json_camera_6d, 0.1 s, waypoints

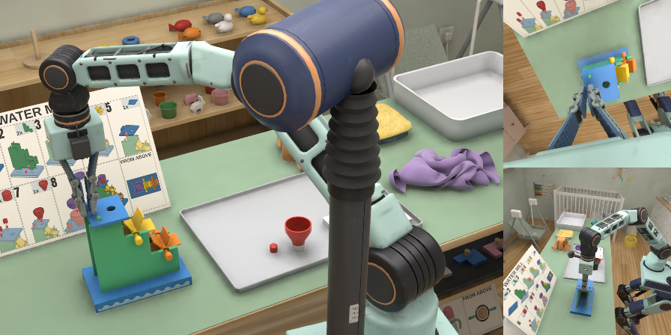R -311 70 1495, 3 85 53, 92 -23 32, 5. Base. Camera 1070, -3 -84 -54
{"arm": {"position": [-0.311, 0.070, 1.495], "rotation": [-0.391, -0.480, 0.785, 0.920, -0.229, 0.318], "gripper": 0.005}, "base": [0.000, 0.000, 0.000]}

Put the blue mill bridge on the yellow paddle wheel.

{"arm": {"position": [-0.311, 0.070, 1.495], "rotation": [-0.391, -0.478, 0.787, 0.920, -0.226, 0.320], "gripper": 0.023}, "base": [0.000, 0.000, 0.000]}
